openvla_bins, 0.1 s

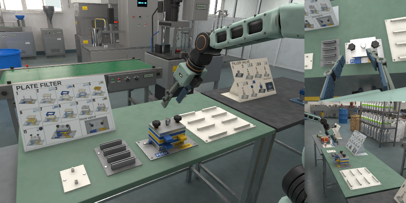R 83 -5 860, -34 63 70, 79 -22 57, 70. Base. Camera 577, 2 -92 -39

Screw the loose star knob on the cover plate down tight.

128 127 127 129 127 129 129 128 128 128
